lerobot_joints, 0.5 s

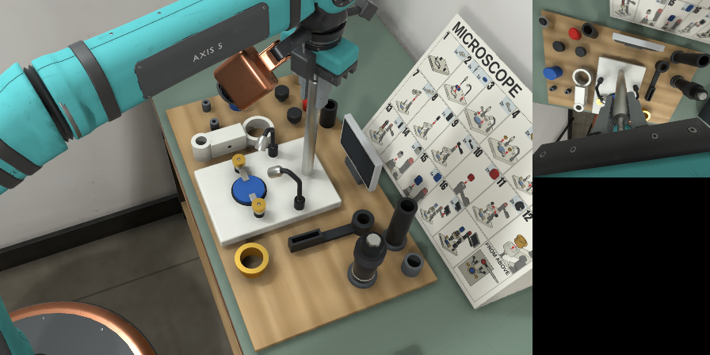R joints -27 6 82 0 92 168, 645 293 246, 0 0 -100, 63 -78 0, 21. Camera 488 -284 864, 8 57 -82, 99 -14 -1
{"j1.pos": -26.7, "j2.pos": 5.6, "j3.pos": 82.3, "j4.pos": -0.1, "j5.pos": 91.7, "j6.pos": 167.7, "grip.pos": 19}

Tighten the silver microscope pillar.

{"j1.pos": -26.7, "j2.pos": 5.6, "j3.pos": 82.3, "j4.pos": -0.1, "j5.pos": 91.7, "j6.pos": 153.5, "grip.pos": 33}
